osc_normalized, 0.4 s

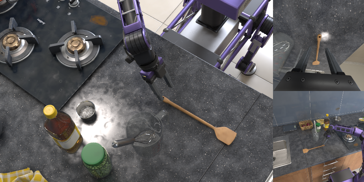R 570 168 948, 0 38 -92, -100 -5 -2, 50. Camera 1082 600 2243, -31 -35 -88, -61 79 -10

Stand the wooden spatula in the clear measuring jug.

[-0.009, 0.075, -0.139, 0.000, 0.000, 0.000, -0.24]
